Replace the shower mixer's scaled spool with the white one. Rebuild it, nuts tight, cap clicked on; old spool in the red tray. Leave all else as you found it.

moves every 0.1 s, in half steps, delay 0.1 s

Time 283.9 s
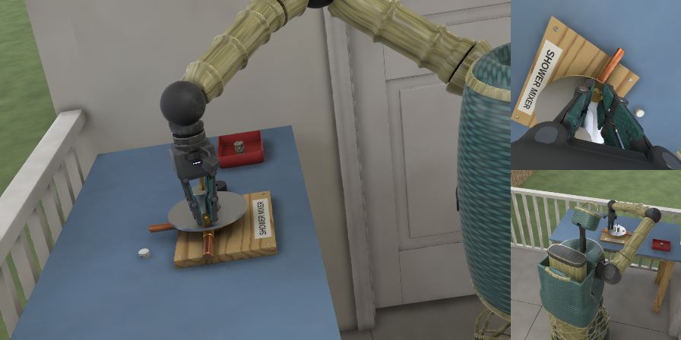C523 R454652567500600500402500481017e530559654

R499498498500562500500
hold
hold
R500498500500500500510
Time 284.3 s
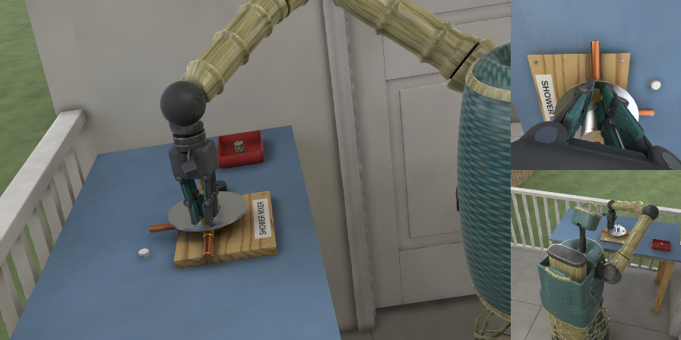C523 R454652567500600500404500529017e532554649

R500498500500500500506
hold
hold
R499500498500498500500
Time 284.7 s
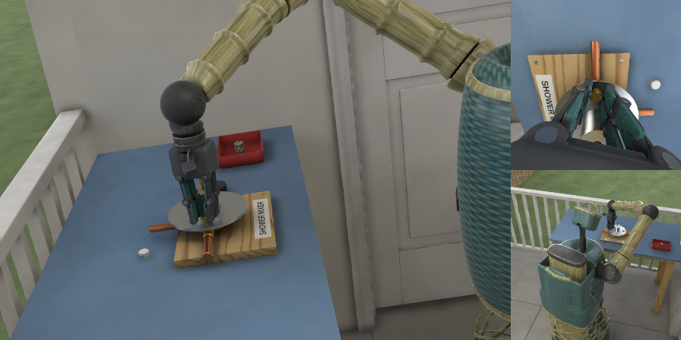C523 R454652567500600500404500529023e532554649

R499500498500470500500
R502500499500426500500
R501500502500398500500
R501500502500388500500
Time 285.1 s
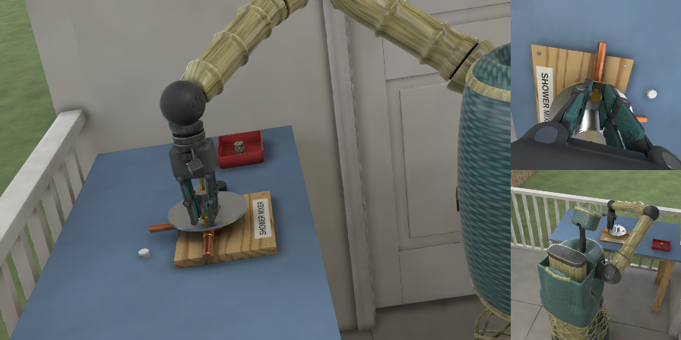C523 R454652566500600500400500493023e530559654

R500500500500388500500
R499502498501392502500
R500502500501394502500
R500500500500392500500e485548524
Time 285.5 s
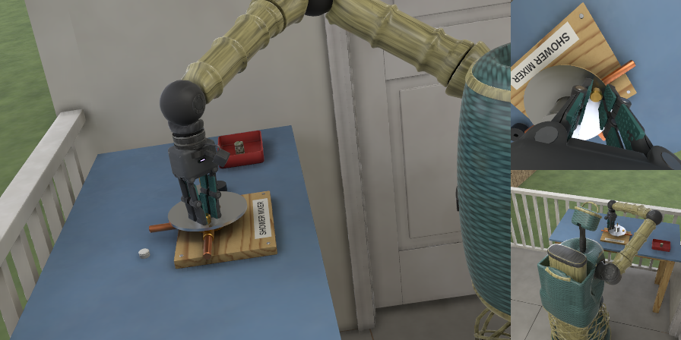C523 R454652566499600500437500423023e527569660

R500500500500392500500
R500502500500394500500
R502500499500394500500
R500500500502394499500
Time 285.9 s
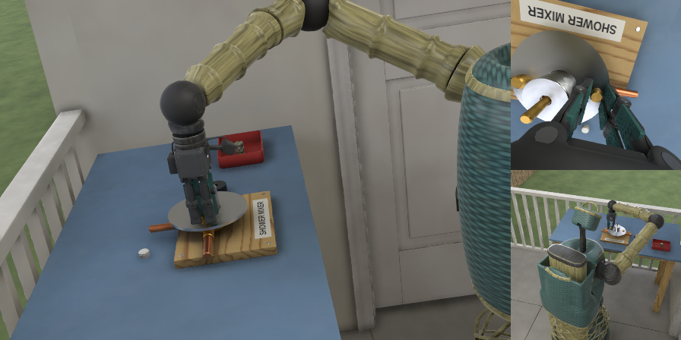C523 R454652567500600500511500401023e524578664

R500500500501394502500
R499500498500394500500e489540512
R500500500500394500500
R500502500500392500500
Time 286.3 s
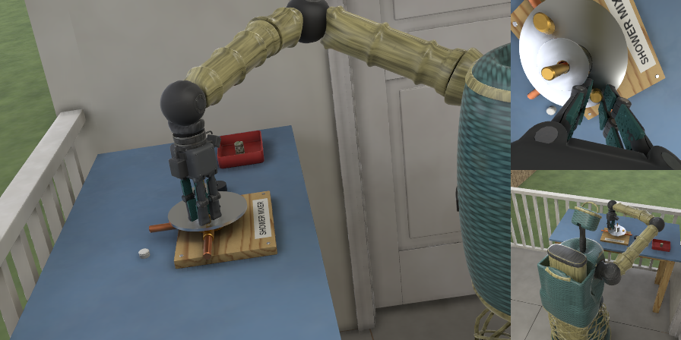C523 R454651566500600500579500439023e522586666

R500500500500392500500
R500498500501394502500
R500500500501394502500
R502502499502392499500e491530503
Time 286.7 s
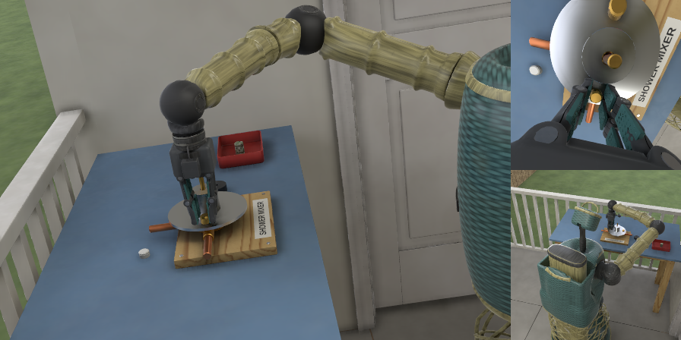C523 R454651567500600500600500504023e521590668

R499500498502392499500
R499500498500394500500
R500500500500394500500
R501500502500394500500e493530504
